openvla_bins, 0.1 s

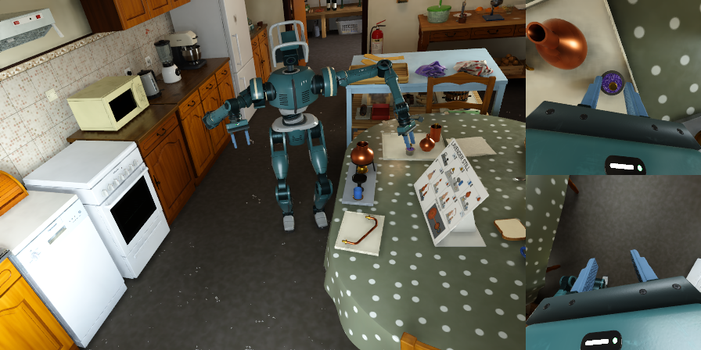R -109 -161 1846, 23 95 21, -95 27 -15, 60. L 825 -175 1972, 36 88 31, -74 47 -49, 40. Base. Camera 1146, -14 -82 -56

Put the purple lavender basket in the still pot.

128 128 128 128 128 128 138 128 128 128 128 128 128 92 128 128 128
